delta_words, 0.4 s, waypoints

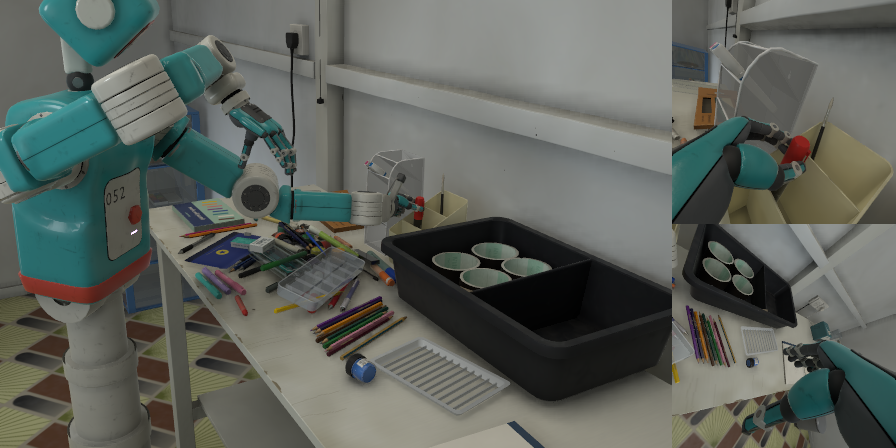R -100 249 938, 0 100 0, 96 0 -29, 63, tips 10 -8 81, 14 69 82, 3 70 83, -8 70 80, -19 69 68. L 163 423 1279, 90 33 29, 29 4 -96, 13, tips 9 -19 83, 16 -41 83, 4 -42 83, -6 -28 37, -14 -28 34. Camera 541, 0 34 94, 100 0 0

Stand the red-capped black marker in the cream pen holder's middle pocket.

R right 0 tipaway 0 L right 0 open 9t500506500i500494500m500494500r500500500l500500500
